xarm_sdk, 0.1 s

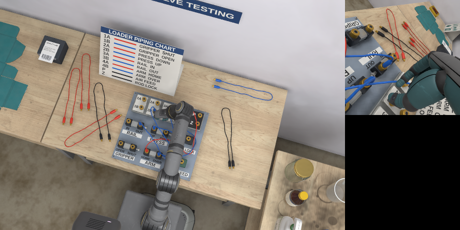R 524 118 153, 2 0 -100, -9 100 0, 6, tips 13 26 104, 13 53 106, 5 37 63. Base. Camera 31 -60 1957, 28 7 -96, 29 -96 2
arm.set_servo_cartesian([524.3, 118.0, 153.2, -179.8, 1.4, -174.7])
arm.set_gripper_position(66)
arm.move_thumb(13.1, 25.9, 104.2)
arm.move_index(12.7, 52.7, 105.6)
arm.move_middle(5.4, 36.7, 62.8)
base.move(0.0, 0.0, 0.0)

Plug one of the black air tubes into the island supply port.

arm.set_servo_cartesian([523.6, 119.4, 153.3, -179.8, 1.4, -174.7])
arm.set_gripper_position(64)
arm.move_thumb(13.0, 26.0, 104.2)
arm.move_index(12.7, 53.3, 105.3)
arm.move_middle(5.0, 36.8, 63.2)
base.move(3.7, -10.9, 0.0)
